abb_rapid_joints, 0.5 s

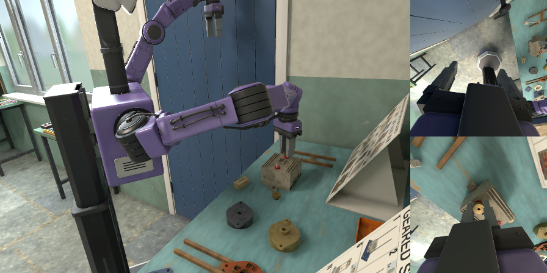R joints 110 31 64 81 -43 -93 67, 578 -164 95, 0 0 -100, 10 -100 0, 25. L joints 153 6 1 35 66 -162 68, 509 300 503, 0 0 -100, 0 -100 0, 94. Torso joints 671. Base. Camera 25 -925 543, 29 88 -37, 94 -34 -8
T_ROB_R: MoveAbsJ [110.0,30.8,63.8,80.9,-42.6,-93.2,66.6], vmax, fine, tool0;
T_ROB_R: g_MoveTo 25.3;
T_ROB_L: MoveAbsJ [153.1,5.7,1.1,35.2,66.3,-162.2,68.0], vmax, fine, tool0;
T_ROB_L: g_MoveTo 94.0;
Set_torso [671.0];
Set_base [0.0,0.0,0.0];

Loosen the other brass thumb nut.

T_ROB_R: MoveAbsJ [100.6,33.8,77.6,81.1,-48.6,-102.4,0.1], vmax, fine, tool0;
T_ROB_R: g_MoveTo 0.1;
T_ROB_L: MoveAbsJ [153.2,5.7,1.1,35.3,66.2,-162.1,67.9], vmax, fine, tool0;
